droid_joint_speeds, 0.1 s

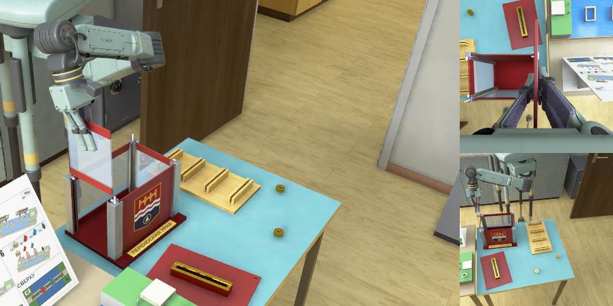R joints 23 123 74 78 83 108 -82, 484 -501 1084, 35 -14 -93, -37 -93 0, 3. Torso joints 550. Base. Camera 962 -1508 1795, -13 83 -54, 97 22 11

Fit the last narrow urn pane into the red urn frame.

[0.04, -0.01, 0.06, 0.01, 0.02, 0.00, -0.04, 1.00, 0.000, 0.000, 0.000, 0.00]
